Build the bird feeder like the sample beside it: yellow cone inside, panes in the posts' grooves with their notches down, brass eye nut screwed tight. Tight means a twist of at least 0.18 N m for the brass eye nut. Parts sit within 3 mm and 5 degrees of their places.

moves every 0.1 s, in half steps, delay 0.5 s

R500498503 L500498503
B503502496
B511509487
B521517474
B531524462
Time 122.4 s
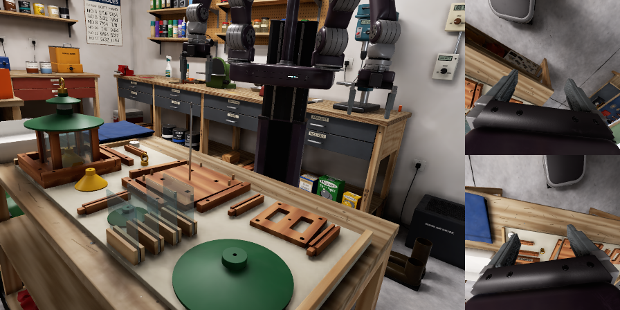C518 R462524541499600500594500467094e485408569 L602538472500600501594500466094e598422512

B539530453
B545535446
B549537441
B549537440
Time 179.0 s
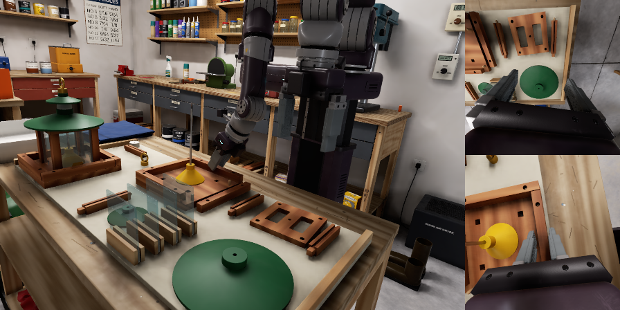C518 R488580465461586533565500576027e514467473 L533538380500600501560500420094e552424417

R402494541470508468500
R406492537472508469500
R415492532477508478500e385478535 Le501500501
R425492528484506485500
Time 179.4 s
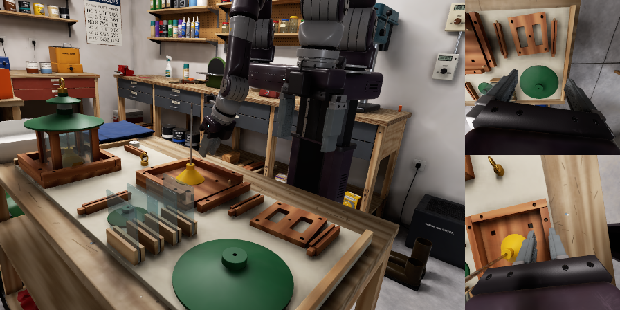C518 R475573470473594522568502573027e500455481 L533538380500600501560500420094e552424417

R441492524490502492500
R454492521
R472494514500500500500
R483494508500500500500
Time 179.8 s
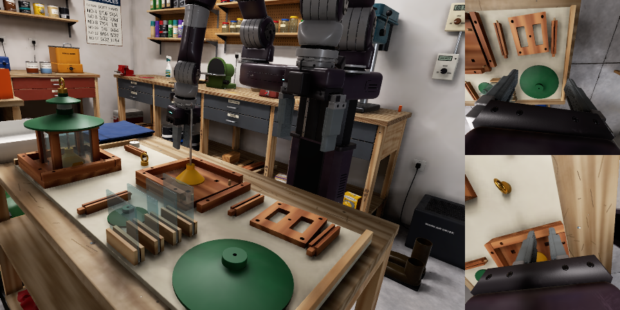C518 R455572478495600503573501569027e473448491 L533538380500600501560500420094e553424417

hold
hold
hold
hold
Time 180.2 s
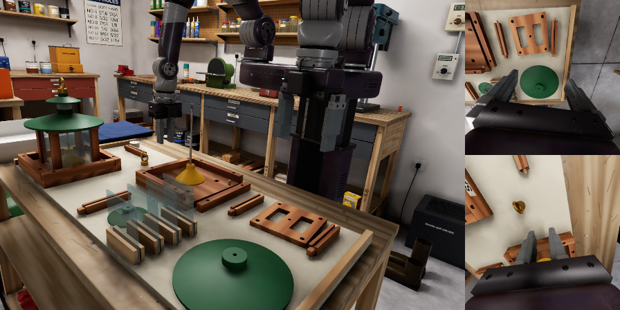C518 R444571482499600499574501568027e464448496 L533538380500600501560500420094e553424417

hold
hold
hold
R503498500
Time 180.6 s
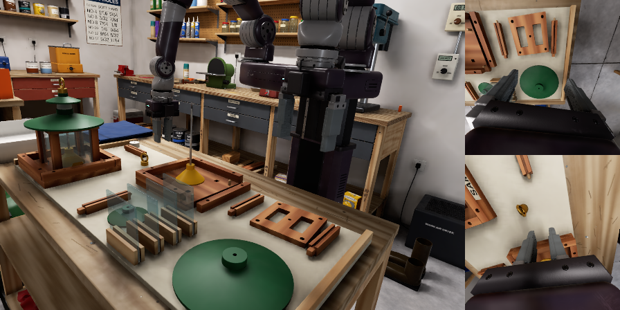C518 R443570483499600499574501567027e463448497 L533538380500600501560500420094e553424417

hold
hold
hold
hold
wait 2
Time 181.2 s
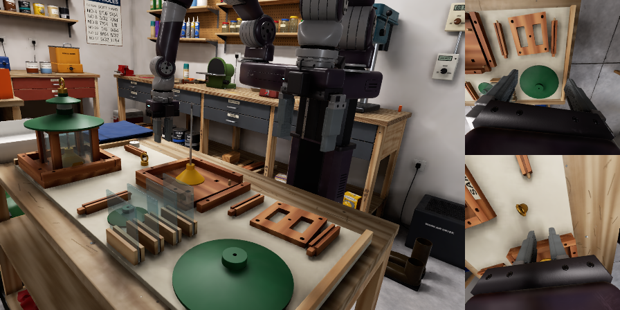C518 R443570482499600499574501568027e464448497 L533538380500600501560500420094e553424417

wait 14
L494506508
L485514516500498500460
L470526527500496500460
L456540541500494500460
L441552554499492501468
L429560562499488501500
L423564567501486501500
L422564569500484503500
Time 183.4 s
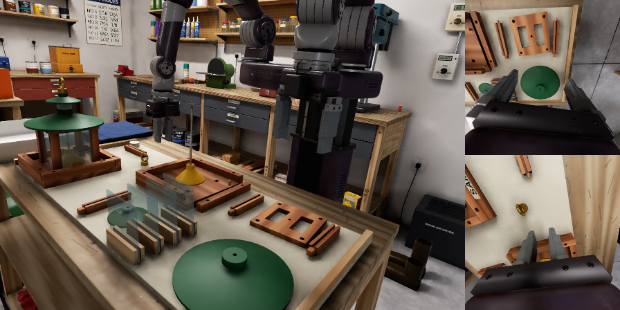C518 R443570482499600499574501568027e464448497 L531540382501600501561500421074e550426417

L423564567500484503500
L426564568500486503500
L429560562500488503500
L437558555500490503500
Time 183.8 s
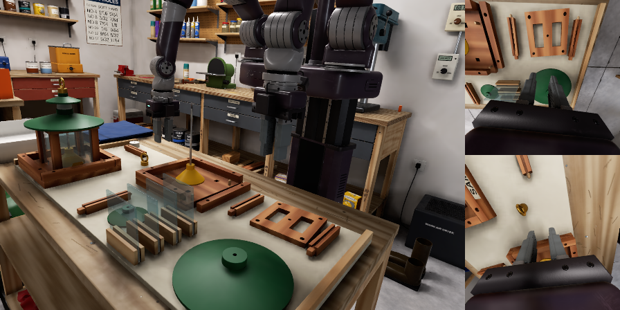C518 R443570482499600499574501568027e464448497 L517552394501600500566499425027e537434419

L450556543500494503500
L465554532501496501500
L479546519
L490540509
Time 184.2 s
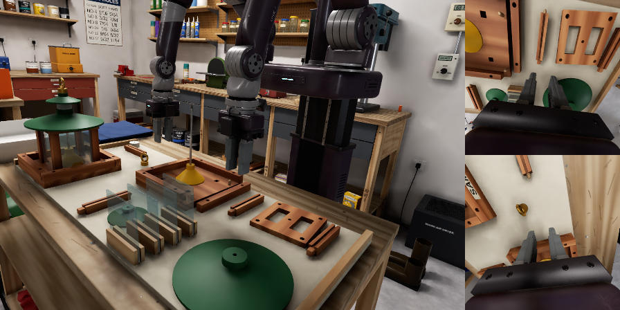C518 R443570482499600499574501568027e464447497 L501567408501600500574499433027e522446425

L497528503500500503500
L501516501
hold
hold
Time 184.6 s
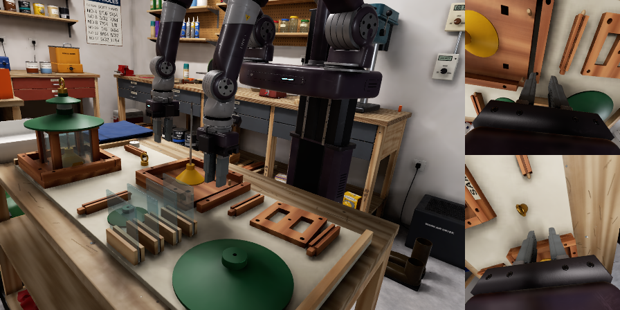C518 R443570482499600499574501568027e464447497 L491579417501600500577499436027e514458429

hold
hold
hold
hold
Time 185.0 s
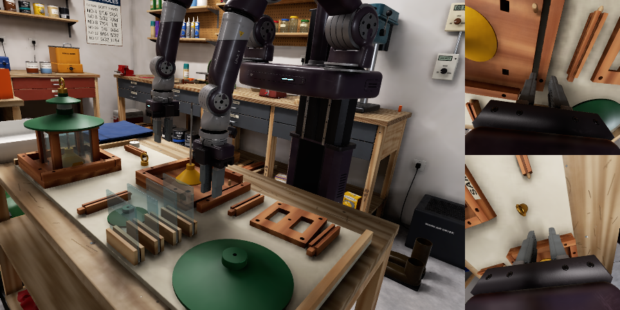C518 R443570482499600499574501568027e464447497 L490585417500600500577500437027e513462428

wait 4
L504498502
hold
hold
hold
L503504500
L503512500
L503518500
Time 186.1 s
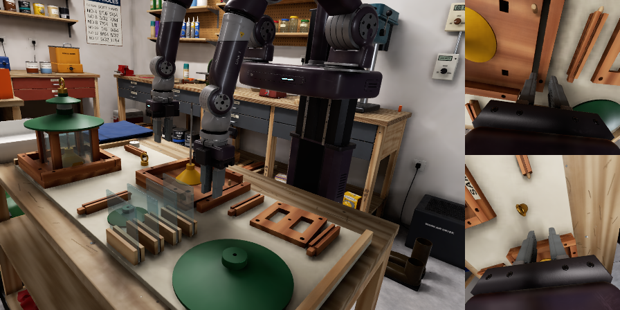C518 R443570482499600499574501568027e464448497 L491585417500600500577500437027e513461428

L503518500
L501518501
L501520501
L501516501
L501512499
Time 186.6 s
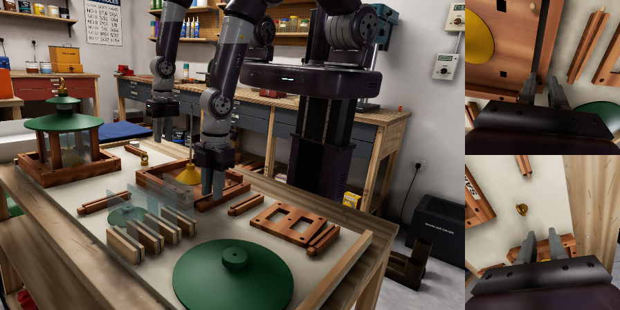C518 R443570482499600499574501568027e464448497 L491587417500600500577500437027e513464428

L503506500
hold
hold
L501498501500500500473
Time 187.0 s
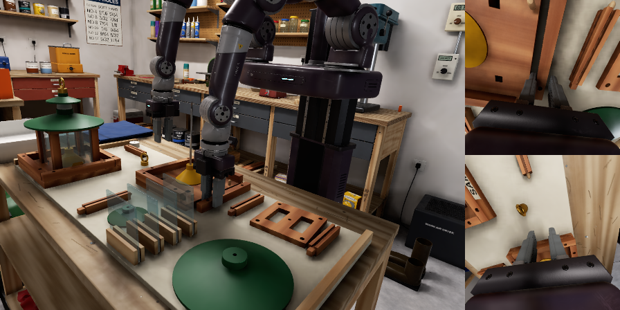C518 R443570482499600499574501568027e464447497 L491591417500600500577500437027e512468428

hold
hold
hold
hold
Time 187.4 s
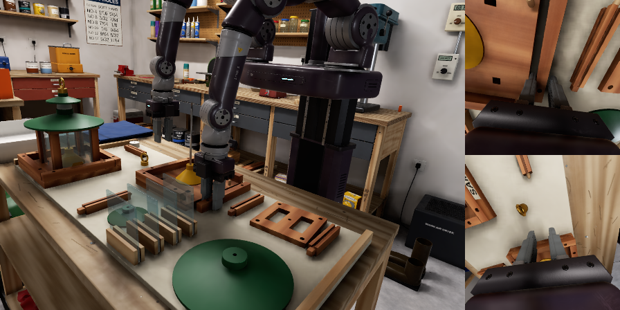C518 R443570482499600499574501568027e464447497 L491592417500600500577500437027e512469428

hold
L501484501
L501466501
L501448501
L499434501500502500500
L494438503
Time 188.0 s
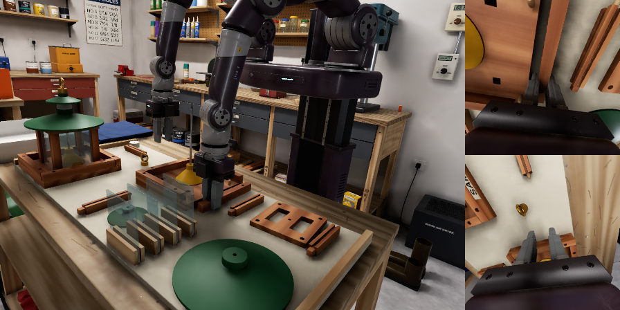C518 R443570482499600499574501568027e464447497 L491593417500600500577500437018e512469428

L487454504500502500500
L471476504500502500500
L459496505501502499500
L462516505
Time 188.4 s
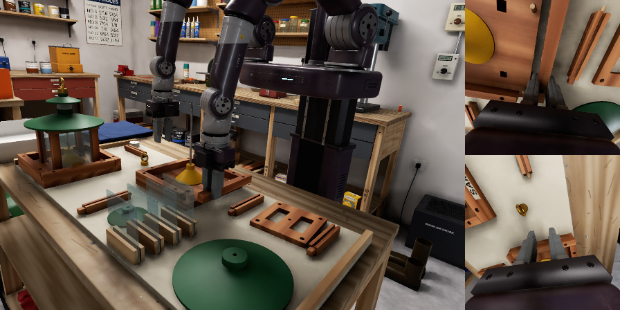C518 R443570482499600499574501568027e464448497 L491582417500600500577500436018e514459429

L474526505
L489526502
L499518501
hold
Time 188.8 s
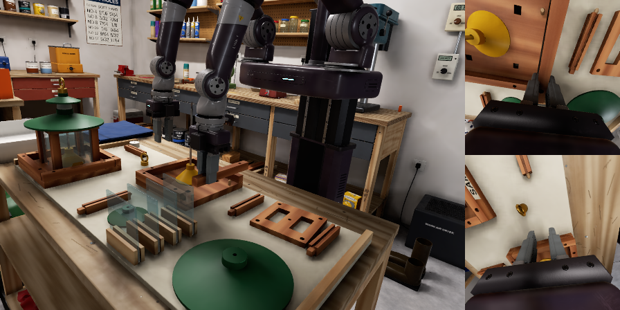C518 R443570482499600499574501568027e464448497 L485576418500600500576500435018e513456431

L503500500
hold
hold
hold
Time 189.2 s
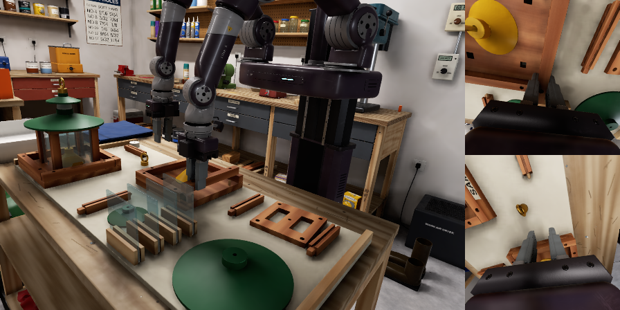C518 R443570482499600499574501568027e464447497 L481582419501600500576500435018e510462431

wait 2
L501500501500502500500
L501506501
L500510500
L500510500
L501510501
L501508501
